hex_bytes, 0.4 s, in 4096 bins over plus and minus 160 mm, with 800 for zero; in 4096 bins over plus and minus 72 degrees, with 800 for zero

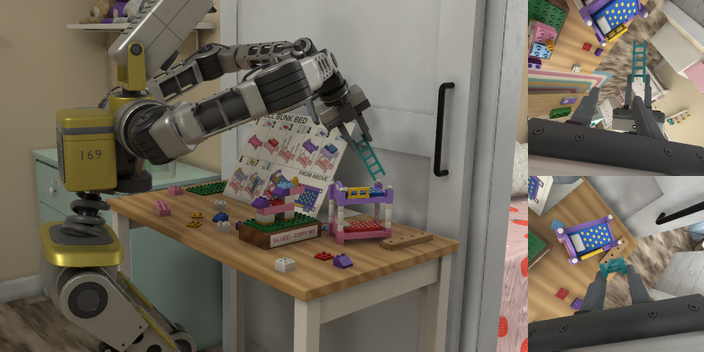R 225 238 1474, 48 83 28, 85 -52 6, 31. L 153 187 1570, 22 68 -70, 79 -54 -29, 50. Base. Camera 498, 0 21 98, 100 -1 0

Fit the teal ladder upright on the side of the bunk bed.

75E86DABC9B28007E9CEB94250854FA3BA028048C1800800800
